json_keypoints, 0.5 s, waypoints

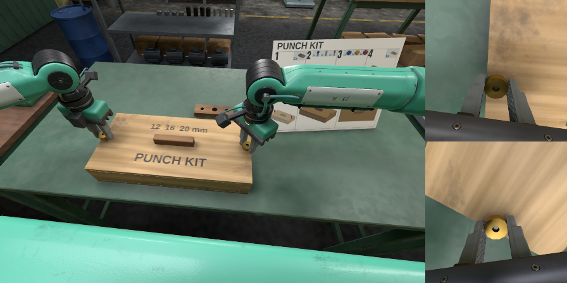R 449 -63 895, -1 0 -100, 74 67 0, 27. L 446 372 896, -1 0 -100, -10 -99 0, 29. Base. Head 6 53. Camera 129 8 1323, 60 6 -80, 10 -100 0
{"right": {"points": [449.6, -63.2, 1015.2, 431.2, -78.5, 895.3, 466.1, -47.0, 895.1]}, "left": {"points": [446.9, 371.8, 1015.7, 443.8, 347.7, 895.6, 448.7, 396.2, 895.7]}, "base": [0.0, 0.0, 0.000], "head": [0.099, 0.919]}

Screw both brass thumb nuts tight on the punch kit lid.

{"right": {"points": [449.6, -62.8, 1015.3, 439.0, -58.0, 895.4, 457.0, -66.8, 895.2]}, "left": {"points": [446.1, 372.4, 1015.5, 435.6, 369.5, 895.6, 454.8, 375.0, 895.5]}, "base": [0.0, 0.2, 0.000], "head": [0.098, 0.919]}
